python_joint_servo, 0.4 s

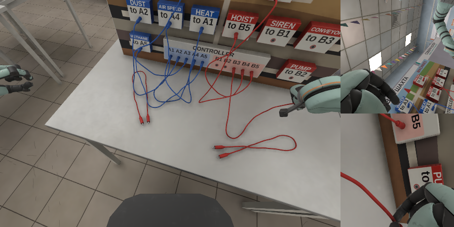R joints 106 95 -120 124 56 -76 92, 476 -444 79, -5 -50 -87, 99 -11 1, 0, tips 14 31 90, 16 45 92, 5 38 53. L joints -6 67 28 116 -40 62 70, 413 307 261, 54 -67 -51, 3 62 -79, 6, tips 15 -26 90, 15 -53 92, 6 -36 62. Torso joints 180. Base. Head 0 46. Camera 177 0 502, 52 0 -85, 0 -100 0
right.servo_j([1.845, 1.655, -2.099, 2.160, 0.975, -1.325, 1.613])
right.gripper.move(0.000)
right.move_thumb(0.014, 0.031, 0.090)
right.move_index(0.016, 0.045, 0.092)
right.move_middle(0.005, 0.038, 0.053)
left.servo_j([-0.103, 1.178, 0.487, 2.019, -0.703, 1.088, 1.224])
left.gripper.move(0.006)
left.move_thumb(0.015, -0.026, 0.090)
left.move_index(0.015, -0.053, 0.092)
left.move_middle(0.006, -0.036, 0.062)
torso.move(0.180)
base.move(0.000, 0.000, 0.000)
head.move(-0.001, 0.810)

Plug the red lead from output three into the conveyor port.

right.servo_j([1.868, 1.914, -2.045, 2.283, 0.731, -1.001, 1.327])
right.move_thumb(0.015, 0.037, 0.087)
right.move_index(0.017, 0.038, 0.088)
left.gripper.move(0.007)
left.move_thumb(0.015, -0.025, 0.091)
head.move(0.001, 0.810)
